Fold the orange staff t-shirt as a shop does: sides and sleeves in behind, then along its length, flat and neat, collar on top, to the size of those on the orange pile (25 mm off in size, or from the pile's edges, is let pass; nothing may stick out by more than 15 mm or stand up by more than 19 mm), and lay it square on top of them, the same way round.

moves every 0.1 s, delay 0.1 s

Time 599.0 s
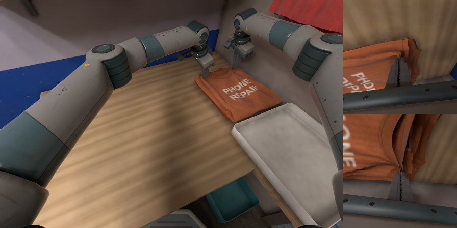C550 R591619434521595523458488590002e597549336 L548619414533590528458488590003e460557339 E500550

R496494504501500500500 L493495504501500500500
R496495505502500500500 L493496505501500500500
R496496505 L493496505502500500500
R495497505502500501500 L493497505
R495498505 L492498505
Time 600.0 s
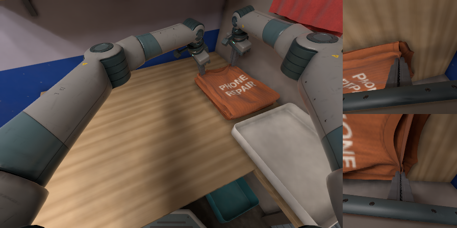C550 R588618439520595525459485590002e590549338 L543618419532590530458485590003e459556340 E500550

R497500502 L495500503
L496500501501500501500
R498499499
hold
hold
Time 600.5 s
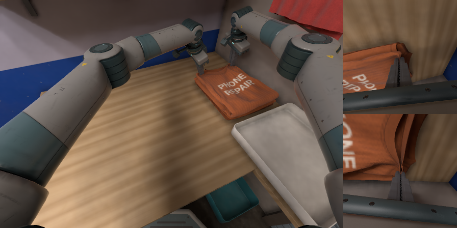C550 R588618441520594526458484589002e588550338 L542618420532590531458484589003e459556340 E500550

hold
hold
hold
R499498497
R499498496
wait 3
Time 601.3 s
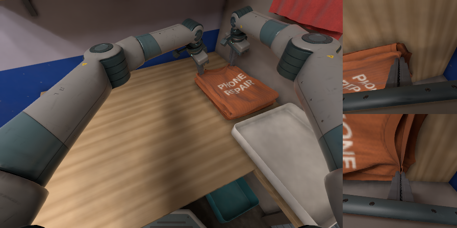C550 R587618441520594526458484589002e589550338 L542618420531590531458484589003e459556340 E500550

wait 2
R499498498 L498499499
R499499499501500501500 L498499500501500500500
R499499500502500501500
R499499501503500501500 L497500501502500500500
R499499501504500501500
R499499502504500501500 L497500501502500500500
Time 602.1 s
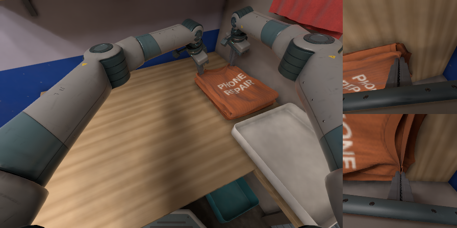C550 R587618441519594528459482589002e590550338 L542618420531589532458483589003e459557340 E500550

R499499501503500502500 L497499501
R498499501503500501514 L497499501502500500514
R498498501502500501507 L497499501501500500507
R498498502502500501500 L497499501
R497498502502500501500 L498498502
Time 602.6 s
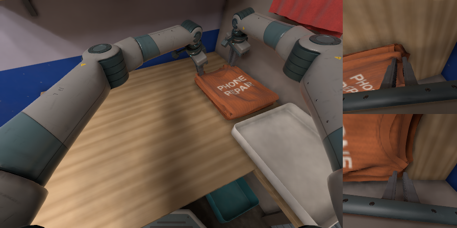C550 R587618442518593531459478588014e592550337 L541619422531589534458481589014e458557340 E500550

R497497502503500501516 L498498502501500500515
R497497502503500501500 L497497503
R497496502503500501518 L497496503502500501509
R497495502503500501500 L496496503502500501500
R497495502503500501506 L497495503502500501506
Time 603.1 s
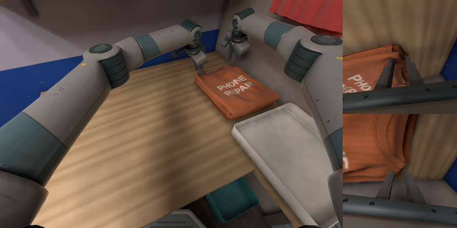C550 R587618444516593534459475588032e593550337 L541619423531589534458481589032e458557340 E500550

R497494502503500501500 L497495502
R497494502 L497495502502500500500
R497494501 L497495501
R498495500 L497495501501500500500
R498496499
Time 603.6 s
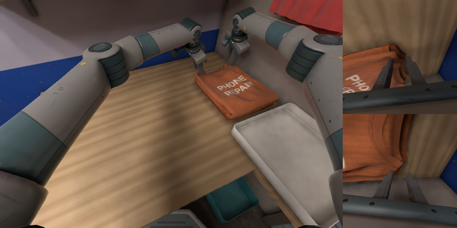C550 R586617446515592537460472587038e594550337 L540617424530588536458478588038e458556340 E500550

R499497498501500500503 L499497499500500500503
hold
hold
R499498498
hold
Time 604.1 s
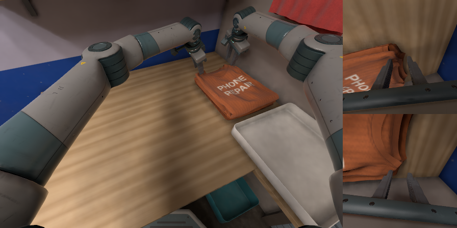C550 R586616446515591538460471587041e594549336 L540616425530588536458478588041e458556340 E500550

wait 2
R498496497499500500500 L497497497
R498494497 L496494495501500500497
R496491495498499499500 L494491493501501499500
R495489494498499499500 L492488491501501499497
R493488492497499499500 L491486487501501498500
R492489491496500498500 L489485485501501498497e474493502
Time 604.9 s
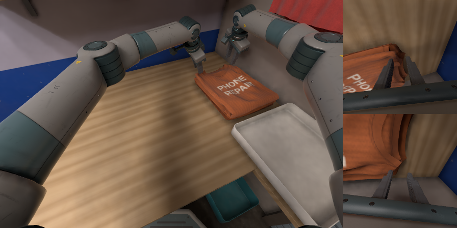C550 R585614445515592536459472587041e594548337 L539615423531588537459477588035e455555340 E500550

R490491490495500498500 L489486482501501497500
R488493489495500498500 L488487481501501497500
R487495488495500498500 L488489479501501497500
R485496487495500498500 L488490478501501497495
R484497487495500499500 L489491477501501497500
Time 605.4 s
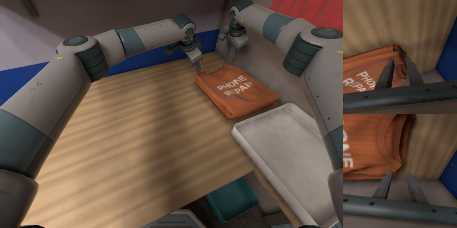C550 R582611442517594531458478588041e590546338 L535610418534586538459477588032e443552341 E500550

R483497486495500499497 L489491477500501497497
R483497486495500499500 L490492476500501497500
R483498486495500498500 L490492475500501497497
R483498487496500498500 L490493474501501497500
R483499487496500498500 L491494473501501496497
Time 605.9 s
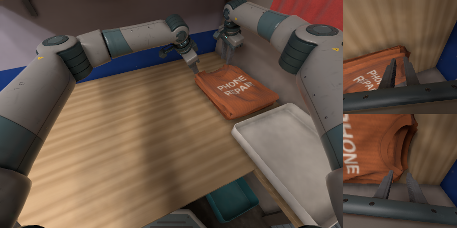C550 R576611438519595525458485589038e587545338 L531607409538584539459478588021e432552341 E500550

R484500487496500498500 L491494472
R485502486496500499500 L492495471500501497500e477500496
R485503487496500499500 L493496470500501497500
R486504487497500499500 L493496470501501497495
R487504488497500498500 L494497472501501497500
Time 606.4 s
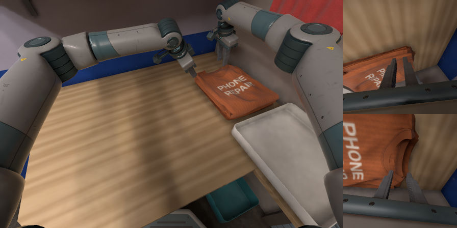C550 R570611434521596520458491590038e584544339 L528605399541582540459478588018e422552339 E500550

R488504489 L495498474500501497497
R491503491498500499500 L496498480
R494503493 L497499484
L498499490500500499500
R498500497499500500500
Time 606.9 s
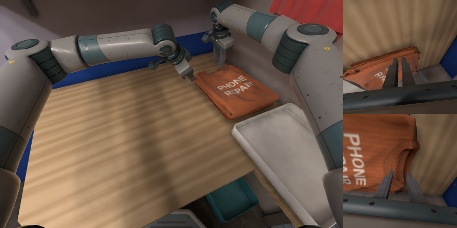C550 R566613431523596517458494590038e583545339 L526604390544580540459479589010e416553338 E500550

L499499497
hold
hold
R500499498
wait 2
L501499499
R501499498
hold
